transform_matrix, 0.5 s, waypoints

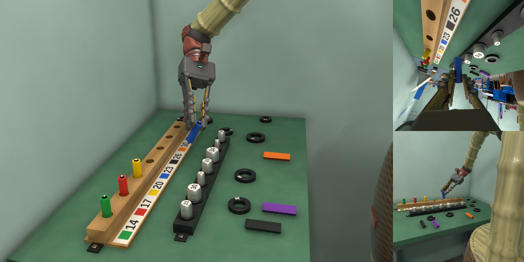R 634 1 939, -19 78 -60, -85 -44 -29, 20. Camera 419 789 1268, 24 -88 -40, -97 -25 -3
matrix: 0.488 -0.851 -0.193 0.634 -0.453 -0.436 0.777 0.001 -0.746 -0.291 -0.599 0.939; gripper: 0.020

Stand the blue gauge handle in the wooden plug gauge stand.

matrix: 0.098 -0.994 -0.053 0.728 -0.273 -0.078 0.959 0.020 -0.957 -0.079 -0.278 0.954; gripper: 0.014
